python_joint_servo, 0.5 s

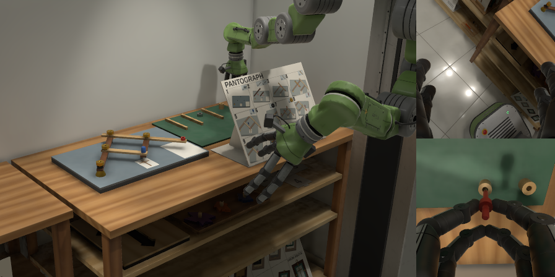R joints 97 45 20 19 25 -98 9, -14 -783 89, -8 -2 -100, 24 -97 0, 10, tips 19 -12 146, 18 13 146, -18 4 145, -18 -6 145. L joints 22 -29 80 63 84 -122 97, 523 192 264, 41 -55 -73, -52 -80 31, 126, tips 18 74 147, 18 -74 147, -18 -74 147, -18 74 147. Torso joints 739. Base. Camera 1173 1157 809, -44 -81 -38, -88 47 2
right.servo_j([1.697, 0.779, 0.341, 0.328, 0.439, -1.702, 0.159])
right.gripper.move(0.010)
right.move_thumb(0.019, -0.012, 0.146)
right.move_index(0.018, 0.013, 0.146)
right.move_middle(-0.018, 0.004, 0.145)
right.move_ring(-0.018, -0.006, 0.145)
left.servo_j([0.376, -0.499, 1.399, 1.107, 1.466, -2.128, 1.691])
left.gripper.move(0.126)
left.move_thumb(0.018, 0.074, 0.147)
left.move_index(0.018, -0.074, 0.147)
left.move_middle(-0.018, -0.074, 0.147)
left.move_ring(-0.018, 0.074, 0.147)
torso.move(0.739)
base.move(0.000, 0.000, 0.000)

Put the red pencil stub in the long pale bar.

right.servo_j([1.588, 0.377, 0.847, 0.555, 0.468, -1.971, 0.280])
right.gripper.move(0.000)
right.move_thumb(0.019, 0.007, 0.136)
right.move_index(0.018, -0.015, 0.130)
right.move_middle(-0.018, -0.021, 0.129)
right.move_ring(-0.018, 0.020, 0.130)
left.servo_j([0.376, -0.498, 1.396, 1.107, 1.463, -2.125, 1.687])
torso.move(0.740)
